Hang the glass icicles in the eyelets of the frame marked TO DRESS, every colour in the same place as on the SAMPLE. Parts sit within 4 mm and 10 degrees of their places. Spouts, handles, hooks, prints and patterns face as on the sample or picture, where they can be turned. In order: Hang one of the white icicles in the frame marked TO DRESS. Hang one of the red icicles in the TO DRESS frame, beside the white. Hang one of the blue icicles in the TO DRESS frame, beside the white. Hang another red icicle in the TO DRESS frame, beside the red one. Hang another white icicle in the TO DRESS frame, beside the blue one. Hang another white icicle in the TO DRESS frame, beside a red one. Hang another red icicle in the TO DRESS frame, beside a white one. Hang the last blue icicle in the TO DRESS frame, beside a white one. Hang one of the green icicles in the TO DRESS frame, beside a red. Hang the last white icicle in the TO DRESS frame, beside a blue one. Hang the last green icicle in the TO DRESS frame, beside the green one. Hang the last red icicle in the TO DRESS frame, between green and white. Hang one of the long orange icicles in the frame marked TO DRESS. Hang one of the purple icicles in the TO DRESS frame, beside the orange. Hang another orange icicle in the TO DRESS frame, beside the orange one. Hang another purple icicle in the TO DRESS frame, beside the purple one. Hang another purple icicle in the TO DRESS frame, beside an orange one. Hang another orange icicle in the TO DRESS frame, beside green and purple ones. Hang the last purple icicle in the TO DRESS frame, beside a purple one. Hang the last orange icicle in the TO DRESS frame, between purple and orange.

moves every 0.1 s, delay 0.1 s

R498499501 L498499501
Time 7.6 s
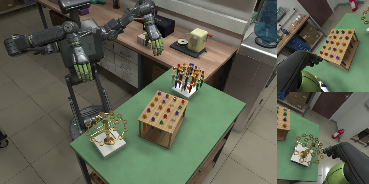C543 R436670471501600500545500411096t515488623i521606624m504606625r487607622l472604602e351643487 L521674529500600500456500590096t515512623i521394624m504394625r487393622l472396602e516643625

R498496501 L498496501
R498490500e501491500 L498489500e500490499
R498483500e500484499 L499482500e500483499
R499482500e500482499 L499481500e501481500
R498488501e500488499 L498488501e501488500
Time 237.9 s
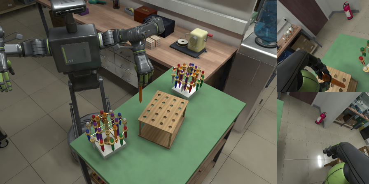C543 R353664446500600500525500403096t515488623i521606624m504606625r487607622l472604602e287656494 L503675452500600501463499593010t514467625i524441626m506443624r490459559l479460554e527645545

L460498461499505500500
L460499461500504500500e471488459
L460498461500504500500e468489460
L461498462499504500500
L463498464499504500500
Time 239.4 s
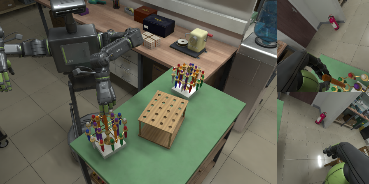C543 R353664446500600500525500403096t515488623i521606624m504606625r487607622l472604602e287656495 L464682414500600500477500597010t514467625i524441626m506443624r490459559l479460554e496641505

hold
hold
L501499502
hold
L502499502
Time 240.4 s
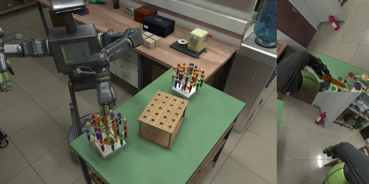C543 R353664446500600500525500403096t515488623i521606624m504606625r487607622l472604602e287656495 L464682414500600500477500597009t514467625i525441626m506443624r490459559l479460554e496641506

L501500502
L501502502
L501504501
L501504501
L501505501m500500501
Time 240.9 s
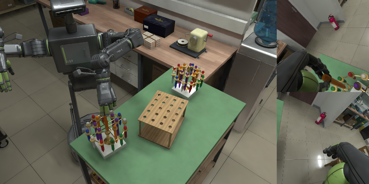C543 R353664446500600500525500403096t515488623i521606624m504606625r487607622l472604602e287656495 L464684414500600500477500597009t514467624i524441626m506443624r490459559l479460554e497642506

L501507502
L501506502
hold
hold
hold
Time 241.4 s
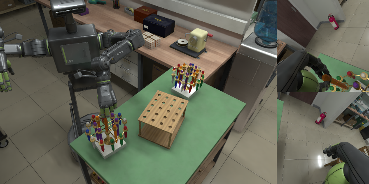C543 R353664446500600500525500403096t515488623i521606624m504606625r487607622l472604602e287656495 L464687414500600500477500597010t513467624i524441626m506443625r490459559l479460554e498643505

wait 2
L501498501
hold
L500498502
Lt503494499m500501499
hold
L501500501
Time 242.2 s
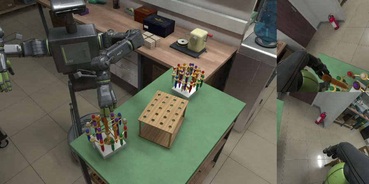C543 R353664446500600500525500403096t515488623i521606624m504606625r487607622l472604602e287656495 L464686414500600500477500597010t514467624i524441626m506443625r490459559l479460554e497643505

L501506502
L501515502
L502527502e504508498
L502537503e505511497
L501541503
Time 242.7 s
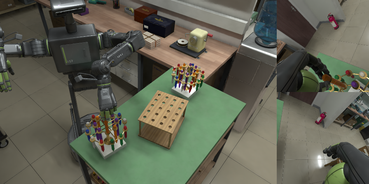C543 R353664446500600500525500403096t515488623i521606624m504606625r487607622l472604602e287656495 L464693414500600500477500597010t514467625i524441626m506444624r490459559l479460554e499645505

L501542503
L501536503
L501529503
L501520502
L501512502t501495499i499504499
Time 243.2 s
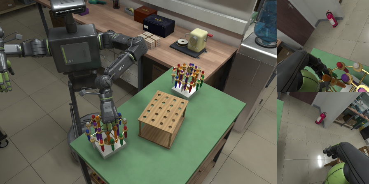C543 R353664446500600500525500403096t515488623i521606624m504606625r487607622l472604602e287656495 L464714415500600500477500597010t514467625i524441626m506444624r490459559l479460554e502653503

L501504502t500498500i500501500e497499498
Lt500501500i500499500m500499500e497497499
Lt500503500i500497500m500497500
Lt500505499i500495499m500494500
Lt501506499i499493499m500493500r500500502l500500502
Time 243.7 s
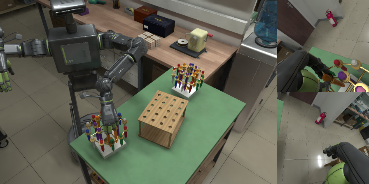C543 R352664446500600500525500403096t515488623i521606624m504606625r487607622l472604602e287656495 L464717415500600500477500597013t514469625i524439626m506442624r490459559l479460554e501654503

Lt501503500i500496500m500494501r500502503l500501504
Li500498500r500502503
Lt500499500r500501503l500501504
Li500501500l500500502
Lr500500502
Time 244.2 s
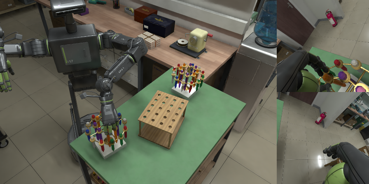C543 R353664446500600500525500403096t515488623i521606624m504606625r487607622l472604602e287656495 L464717415500600500477500597023t515473625i524434626m506435625r490461563l478461558e501654503

Lr500500502
hold
L501498502m500499500r500499501l501500501
L501491502i500499500r500499501
L500480503t500505500i500494500m500494500
L500465509t500515500i500485500m500485500
L500454517t500514500
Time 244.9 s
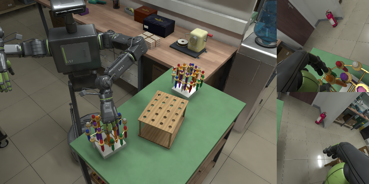C543 R353664446500600500525500403096t515488623i521606624m504606625r487607622l472604602e287656495 L464712416500600500477500597028t515474624i524431626m506431625r490460566l479461560e502653504

L499452528m500491500e508476519
L498457537e510475524
L498465543
L499474543
L499486533
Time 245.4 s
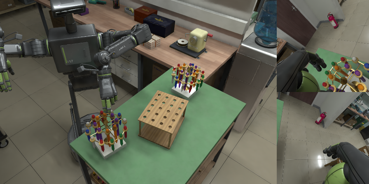C543 R352664446501600500525500403096t515488623i521606624m504606625r487607622l472604602e287656495 L463690433500600499477501597052t515487624i524420626m506420625r490460566l479461560e507641515

L499495520
L500499509
hold
hold
L501499502
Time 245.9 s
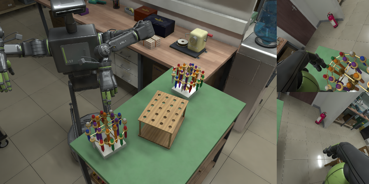C543 R353664446500600500525500403096t515488623i521606624m504606625r487607622l472604602e288656494 L463687440500600500477500597052t515487624i524420626m506420625r490460566l479461560e511639521

hold
hold
hold
hold
hold
hold
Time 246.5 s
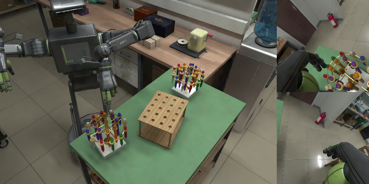C543 R353664446500600500525500403096t515488623i521606624m504606625r487607622l472604602e287656495 L463687440500600500477500597052t515487624i524420626m506420625r490460566l479461560e511639521

hold
hold
hold
hold
hold
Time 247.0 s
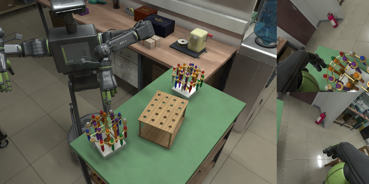C543 R353664446500600500525500403096t515488623i521606624m504606625r487607622l472604602e287656495 L463687440500600500477500597052t515487624i524420626m506420625r490460566l479461560e511639521

done
